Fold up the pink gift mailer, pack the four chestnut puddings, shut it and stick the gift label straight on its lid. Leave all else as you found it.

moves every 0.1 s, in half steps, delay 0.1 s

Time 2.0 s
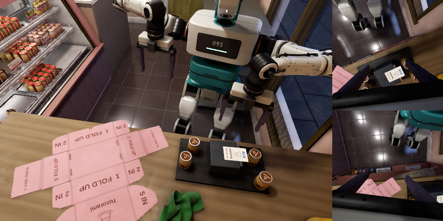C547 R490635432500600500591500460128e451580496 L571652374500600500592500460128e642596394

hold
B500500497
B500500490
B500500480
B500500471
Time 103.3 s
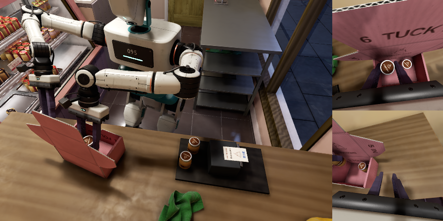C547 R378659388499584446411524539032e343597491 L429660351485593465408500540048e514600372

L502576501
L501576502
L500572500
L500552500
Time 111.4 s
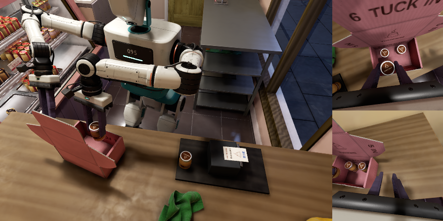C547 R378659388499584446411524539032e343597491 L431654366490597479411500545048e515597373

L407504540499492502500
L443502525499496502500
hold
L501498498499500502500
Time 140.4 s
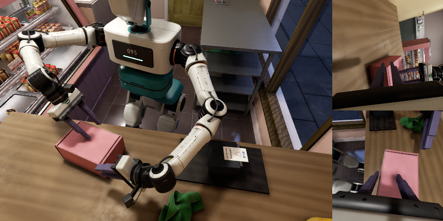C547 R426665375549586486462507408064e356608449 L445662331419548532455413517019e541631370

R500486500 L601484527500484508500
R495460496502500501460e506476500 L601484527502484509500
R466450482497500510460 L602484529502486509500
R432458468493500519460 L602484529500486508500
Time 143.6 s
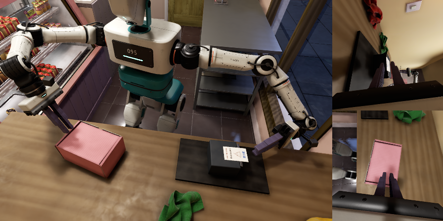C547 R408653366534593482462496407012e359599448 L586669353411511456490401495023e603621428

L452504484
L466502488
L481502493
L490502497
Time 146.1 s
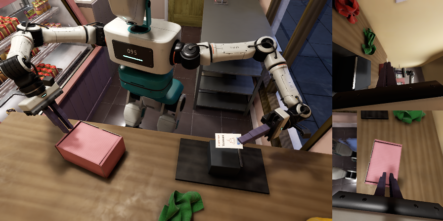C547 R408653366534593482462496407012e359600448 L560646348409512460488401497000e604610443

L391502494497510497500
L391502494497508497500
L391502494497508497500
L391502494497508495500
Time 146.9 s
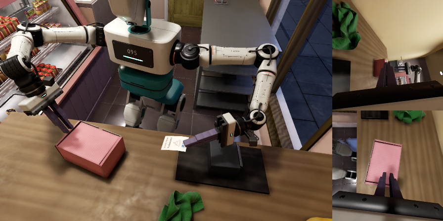C547 R408653366534593482462496407012e359600448 L512646345405516472483402503000e603613430

L391502494497510497500
L391502494497508495500
L391500494499508496500
L393500494499508498500
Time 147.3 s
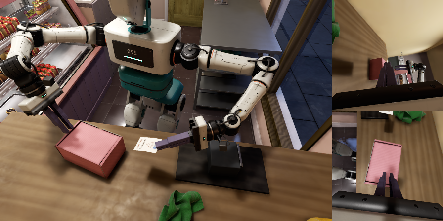C547 R408653366533593482462496407012e359600448 L488647344404518479480402507000e599619415

L394506501497508497500
L394510507497506497500e450524427
L394514520499504498500e450516436
L399518531
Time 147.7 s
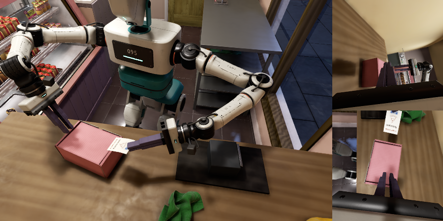C547 R408653366533593482462496407012e359600448 L464648344403520485479403509000e589626399

L405526541
L408528546
L407528550
L416528547
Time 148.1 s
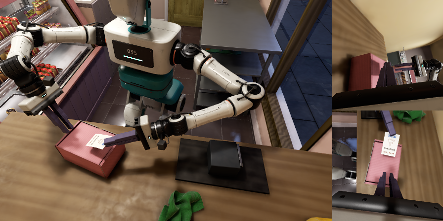C547 R408653366533593482462496407012e359600448 L442652353403520486478403510000e577628387

L451518527
L485506508
hold
hold
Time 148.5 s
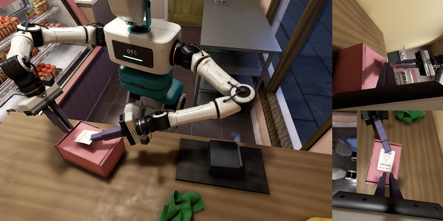C547 R408653366534593482462496407012e359600448 L430656359403520485478403510000e567623379

R510516501506502514497 L502510501
R520532502511504526500 L501518502498498499500
R527536501511504532500 L504520501
R524532503511504532500 L501518504
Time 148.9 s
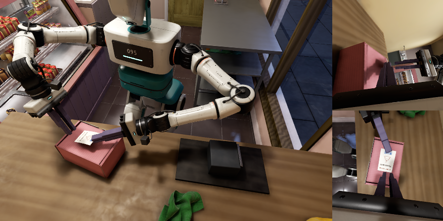C547 R410656366524596486461497408012e363598444 L430658359403520485478403510000e567624379

R524532505514504531500 L501520502500498500500
R522532502513504529500 L501518502
R512530501507502519500 L501510502
R504526501e513500491
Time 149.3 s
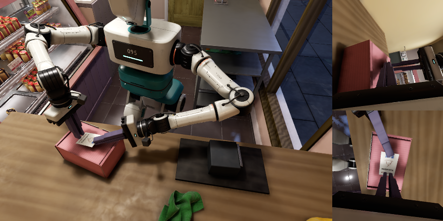C547 R415664367501600496460496409008e376594435 L431662360403520484478403510000e567627379

R500522500
R500516500 L500502500500500500512
R500510500
hold
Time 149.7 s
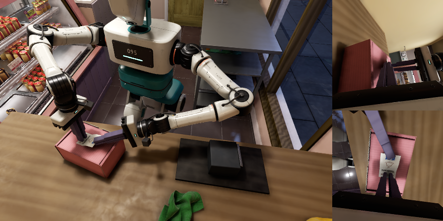C547 R416668367498600496459496409008e378595433 L431662360403520484478403510000e567628379

L500500500502500499500
hold
hold
L502500499500500500500
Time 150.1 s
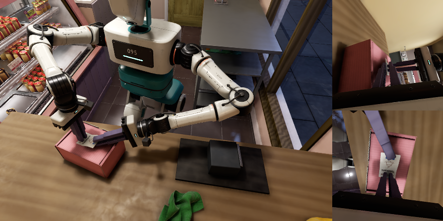C547 R416668367498600496459496409008e378595433 L431662360404521484478403510012e567627379

L515500498
L528498498
L536498498
R500506500500500500514 L535494500
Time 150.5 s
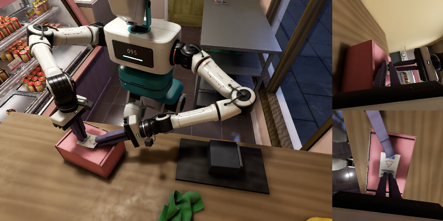C547 R416668367498600496460496409008e377595433 L434662360404521484477403510012e570628381

R505494497 L547484509505498504500
R510484495 L562474518511494505500
R522482490 L569468522515494506500
R529492487 L565468519515494506540
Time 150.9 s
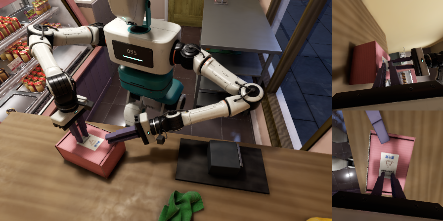C547 R417667367498600496459496409022e378594433 L445659362404520482479402505012e581629390

R521504492 L560476507509496505540
R509508498 L551482496505498504540
R500510500 L551484490503500503539
R498512499 L556484479
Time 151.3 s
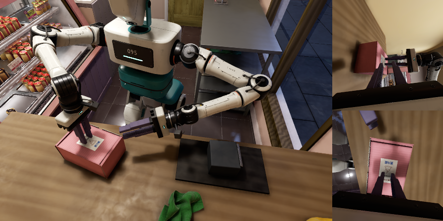C547 R421666365498600496460496409022e382595431 L458654364404518480482402497042e592629404

R501510498 L556484470
R505496497 L533488478
R512482493
R524484490
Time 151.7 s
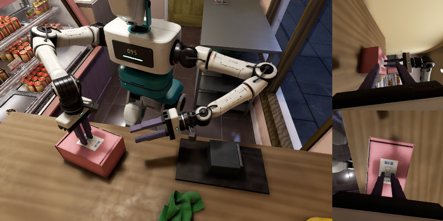C547 R421668365498600496459496409022e382595431 L469651359403518481483402497059e596621410

R528496489
R517508492
R505512497
R500514500 L500500500
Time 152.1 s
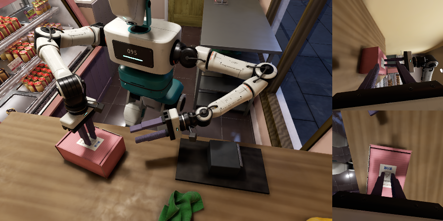C547 R426666363498600496460496409022e386595428 L469651359403517481483402497059e596621410

R500510500
R505496497
R510482495
R521484492
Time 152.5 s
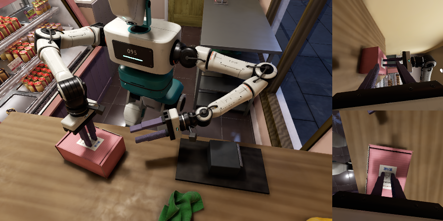C547 R426668362498600496459496409022e387596428 L469651359403517481483402497059e596621410

R526496489
R517508492
R505512497
R498514499
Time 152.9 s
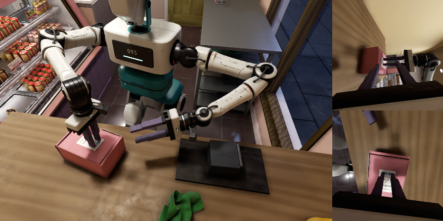C547 R431666361498600496460496409022e391596426 L469651359403517481483402497059e596621410

R498506499500500500528
R496476501
R490448505499500498540
R471440515496500491540
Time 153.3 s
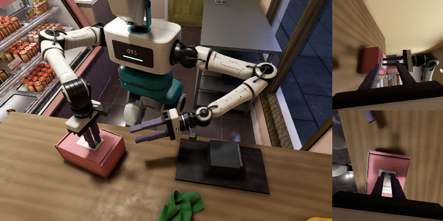C547 R430666361498600496460496409022e391596426 L469651359403517481483402497059e596621410

R450446523494498484540
R438452526491498481524
R438454528491500481500e420488560
R440456528493500481500
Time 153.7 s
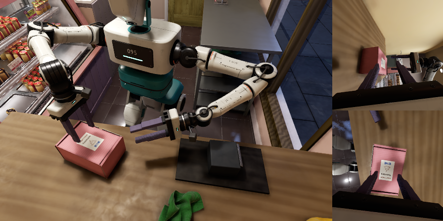C547 R421654365509599491460496409070e377592435 L469651359403517481483402497059e596621410

R445462526495498482500
R466478515497498489500
R490494505
hold
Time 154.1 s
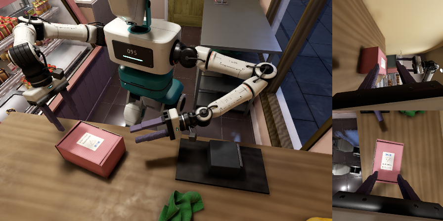C547 R409646370521597487460496408070e364592446 L469651359403517481483402497059e596621410

R501500498
hold
hold
hold
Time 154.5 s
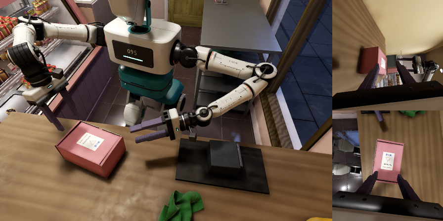C547 R410646370521597487460496408070e364592446 L469651359403517481483402497059e596621410

hold
hold
hold
hold
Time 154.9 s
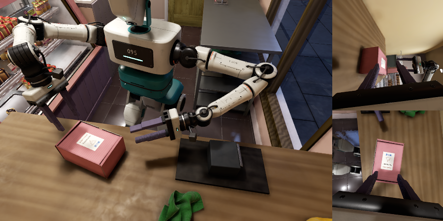C547 R410646370521597487460496408070e364592446 L469651359403517481483402497059e596621410

hold
hold
hold
hold
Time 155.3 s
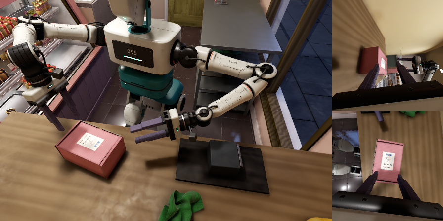C547 R410646370521597487460496408070e364592446 L469651359403517481483402497059e596621410

done
